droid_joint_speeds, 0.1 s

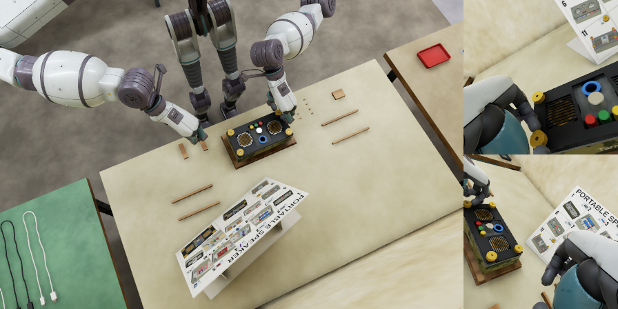R joints 43 79 -54 139 54 -54 31, 439 -237 193, -1 0 -100, 83 55 0, 15, tips 24 34 133, 26 83 135, 9 55 92. L joints 19 31 -44 134 -4 -102 63, 453 102 75, 2 2 -100, -97 -25 -2, 12, tips 26 -36 132, 26 -80 135, 9 -55 90. Torso joints 568. Base. Camera 861 -262 1185, -29 12 -95, 41 91 -1

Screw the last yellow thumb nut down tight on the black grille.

[0.00, 0.00, 0.00, 0.00, 0.00, 0.00, 0.00, 0.88, 0.000, 0.000, 0.000, 0.000, 0.000, 0.000, 0.000, 0.000, 0.000, 0.00, 0.00, 0.00, 0.00, 0.00, 0.00, 0.00, 1.00, -0.005, -0.011, -0.003, 0.004, 0.010, -0.003, 0.000, 0.000, 0.000, 0.000, 0.000, 0.000, 0.00]
